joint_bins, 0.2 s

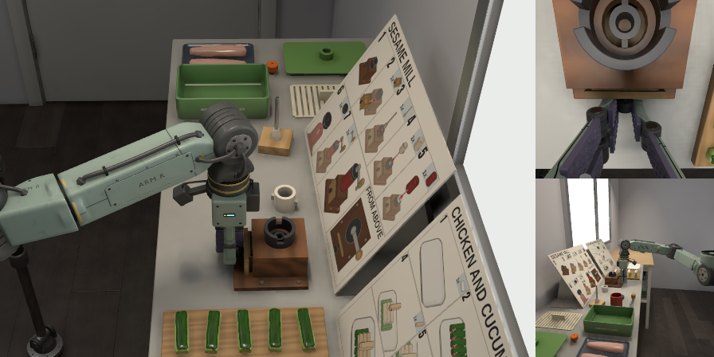R joints 45 97 -80 97 98 -99 24, 742 39 34, 0 0 -100, 49 -87 1, 15. Torso joints 555. Base. Camera 1185 -740 1006, -32 67 -67, 89 45 2

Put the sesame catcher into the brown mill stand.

127 128 128 126 128 128 127 0 128 128 128 128
